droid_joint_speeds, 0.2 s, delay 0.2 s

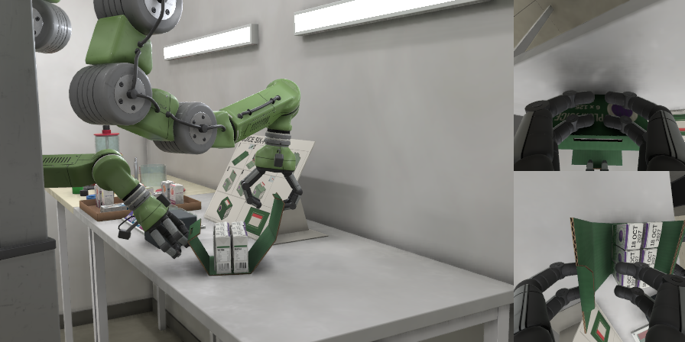R joints -6 -23 79 49 129 144 -9, 452 -135 129, -10 9 -99, -76 63 14, 41, tips 19 -28 130, 18 28 130, -18 28 130, -18 -28 131. L joints -48 -45 17 118 157 59 85, 303 -12 41, 50 -42 -76, 64 77 0, 12, tips 18 14 131, 18 -14 130, -18 -14 131, -18 14 130. Torso joints 814. Base. Camera -484 -1061 387, 69 71 -13, 72 -70 -2

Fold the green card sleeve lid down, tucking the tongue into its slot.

[-0.14, -0.31, 0.25, 0.11, -0.08, 0.25, -0.01, 0.68, -0.005, 0.004, -0.003, 0.000, 0.000, 0.000, 0.000, 0.000, 0.000, 0.000, 0.000, 0.000, 0.02, 0.01, 0.00, 0.01, 0.05, -0.07, 0.00, 0.90, 0.000, 0.000, 0.000, 0.000, 0.000, 0.000, 0.000, 0.000, 0.000, 0.000, 0.000, 0.000, 0.000, 0.000, 0.000, 0.00]
